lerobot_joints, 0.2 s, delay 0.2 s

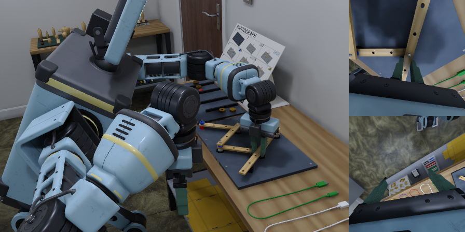R joints 145 81 -81 125 -67 114 -130, 349 -384 231, 0 -1 -100, 0 100 -1, 110. L joints 120 8 -90 70 89 -90 -61, 582 16 47, 0 0 -100, 84 -54 0, 19. Torso joints 342. Base. Camera 386 -996 744, -6 88 -48, 100 3 -8
{"right_j1.pos": 145.1, "right_j2.pos": 80.9, "right_j3.pos": -80.8, "right_j4.pos": 125.3, "right_j5.pos": -67.1, "right_j6.pos": 113.8, "right_j7.pos": -130.4, "right_grip.pos": 100, "left_j1.pos": 120.1, "left_j2.pos": 8.3, "left_j3.pos": -89.9, "left_j4.pos": 69.7, "left_j5.pos": 88.5, "left_j6.pos": -89.6, "left_j7.pos": -61.0, "left_grip.pos": 17, "t1.pos": 341.9, "forward.pos": 0.0, "left.pos": 0.0, "turn_left.pos": 0.0}

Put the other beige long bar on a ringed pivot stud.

{"right_j1.pos": 145.1, "right_j2.pos": 80.8, "right_j3.pos": -80.8, "right_j4.pos": 125.3, "right_j5.pos": -67.1, "right_j6.pos": 113.8, "right_j7.pos": -130.4, "right_grip.pos": 100, "left_j1.pos": 119.9, "left_j2.pos": 8.6, "left_j3.pos": -89.9, "left_j4.pos": 70.0, "left_j5.pos": 88.4, "left_j6.pos": -89.3, "left_j7.pos": -61.0, "left_grip.pos": 31, "t1.pos": 341.9, "forward.pos": 0.0, "left.pos": 0.1, "turn_left.pos": 0.0}
